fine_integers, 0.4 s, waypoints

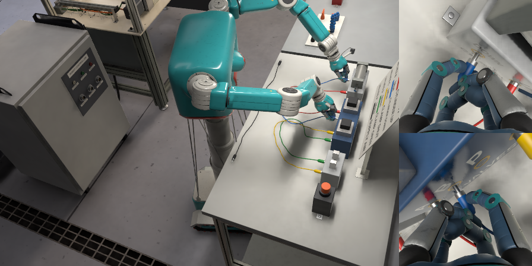R 555 -46 68, 50 -12 -86, -83 22 -51, 0, tips 0 16 97, 10 0 123, 0 -17 71, -12 0 126. L 637 216 68, 46 -19 -87, 80 -34 50, 0, tips 0 -16 97, 7 0 122, 0 16 72, -15 0 125. Base. Camera 319 -1294 1437, -21 63 -75, 98 13 -16
55508,-4612,6792,-16792,21698,-5954,0,0,1629,9715,1002,0,12346,0,-1653,7148,-1247,0,12580,63738,21563,6757,22320,14768,3985,0,0,-1649,9687,740,0,12205,0,1610,7166,-1491,0,12538,0,0,0

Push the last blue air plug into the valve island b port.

55834,-4772,6722,-16747,21695,-5958,0,0,2391,8496,128,0,11983,0,-1737,7970,-389,0,12271,63937,21500,6812,22246,14827,3995,0,0,-2378,8413,-21,0,11915,0,1721,7943,-603,0,12205,18,0,-1
